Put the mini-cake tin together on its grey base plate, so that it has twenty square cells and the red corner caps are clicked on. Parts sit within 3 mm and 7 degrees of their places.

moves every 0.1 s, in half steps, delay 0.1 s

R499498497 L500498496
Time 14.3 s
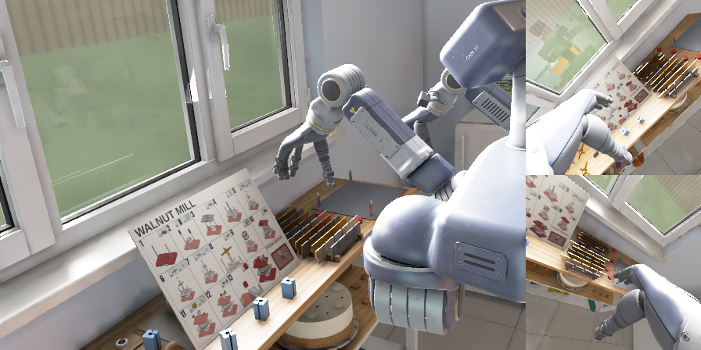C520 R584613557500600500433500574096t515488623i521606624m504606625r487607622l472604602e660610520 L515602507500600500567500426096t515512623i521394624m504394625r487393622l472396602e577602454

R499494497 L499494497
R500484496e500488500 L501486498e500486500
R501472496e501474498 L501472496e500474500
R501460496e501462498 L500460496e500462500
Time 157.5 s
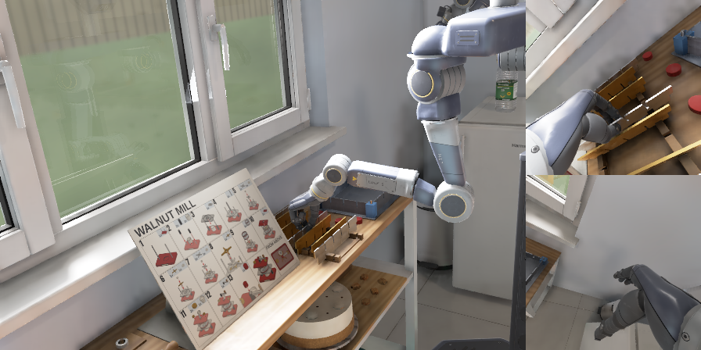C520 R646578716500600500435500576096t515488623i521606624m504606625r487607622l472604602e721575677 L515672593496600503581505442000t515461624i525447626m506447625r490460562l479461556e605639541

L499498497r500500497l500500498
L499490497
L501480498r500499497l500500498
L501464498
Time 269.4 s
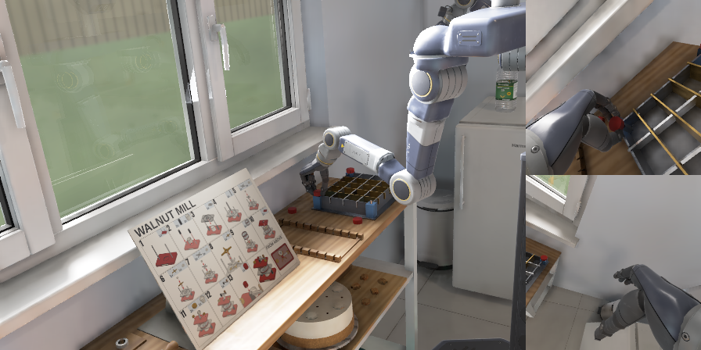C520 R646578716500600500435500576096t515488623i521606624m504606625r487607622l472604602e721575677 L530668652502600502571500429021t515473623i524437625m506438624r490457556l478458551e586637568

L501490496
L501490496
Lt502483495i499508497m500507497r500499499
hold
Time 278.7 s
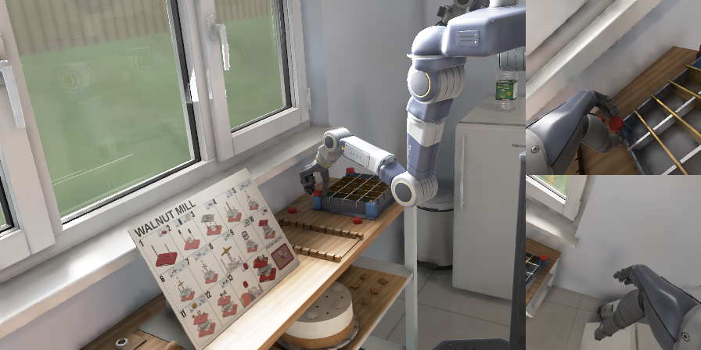C520 R646578716500600500435500576096t515488623i521606624m504606625r487607622l472604602e721575677 L530668652503600507571503429035t515478624i524428625m506429625r490458559l478459553e588638565

Lr500500502
L499498497497500501500r500500502l500500502
L501492498495500502500t499502500r500500502
L500484500494500504500t499500500
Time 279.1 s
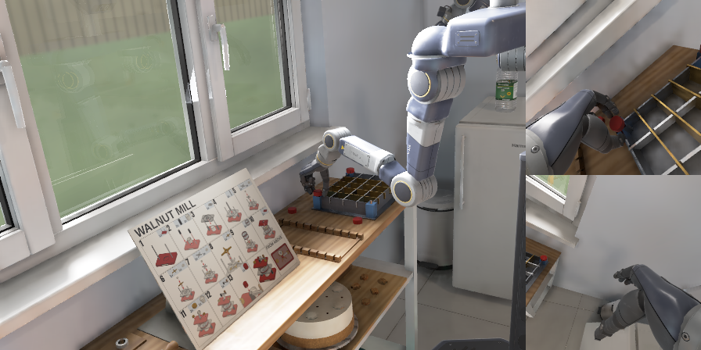C520 R646578716500600500435500576096t515488623i521606624m504606625r487607622l472604602e721575677 L530668652503600506571502429038t515481625i524428625m506428625r490459563l478460557e587638566

L500476500492500503500t500497500r500500502l500500502
L500480500493500502500
L499486497497500503500r500501501
hold
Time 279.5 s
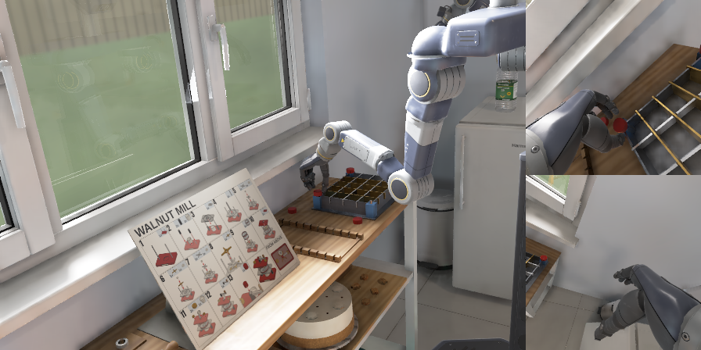C520 R646578716500600500435500576096t515488623i521606624m504606625r487607622l472604602e721575677 L530664652501600501571500429036t515479625i524428625m506428625r490459565l478460559e586637569

hold
L501498498
hold
Lt500495500i500505500m500504500
Lt500494500m500505500
Li500506500m500505500
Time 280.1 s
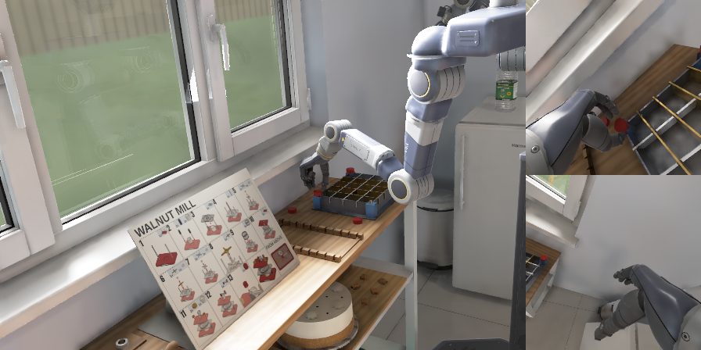C520 R646578716500600500435500576096t515488623i521606624m504606625r487607622l472604602e721575677 L530663652500600500571500429032t515477625i524430626m506430625r490460566l478460560e586637569

Lt500495500i500506500m500505500
Lt500495500i500506500m500505500
Lt500495500i499506500m500505500
Lt500495500i499506500m500505500
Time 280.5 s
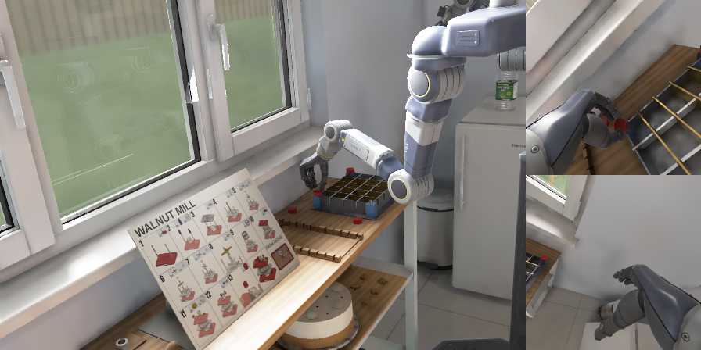C520 R646578716500600500435500576096t515488623i521606624m504606625r487607622l472604602e721575677 L530663652500600500571500429018t515470625i524438626m506437625r490460566l478460560e586637569

Lt500495500i500506500m500505500
Lt500495500i500506500m500505500
Lt500495500i500506500m500505500
Lt500495500i500506500m500505500
